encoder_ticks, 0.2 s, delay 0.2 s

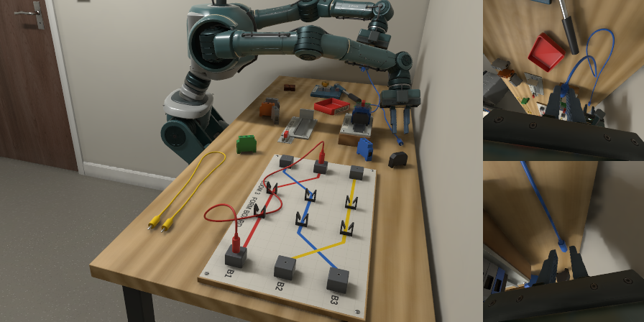R joints 98 18 -123 44 -93 84 -62, 645 -333 39, 7 -51 -86, 100 -2 10, 23. L joints 105 1 -109 36 -35 89 110, 561 -32 163, -25 -47 -85, 96 -26 -14, 13. Torso joints 278. Base. Camera 316 -1524 498, -12 89 -45, 99 14 1
3161,2253,654,2544,991,3001,1346,23,3238,2055,810,2456,1654,3057,3302,13,278,0,0,2048

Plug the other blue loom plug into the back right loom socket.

3148,2247,654,2529,989,2992,1344,23,3238,2055,810,2456,1654,3057,3302,0,278,0,0,2048
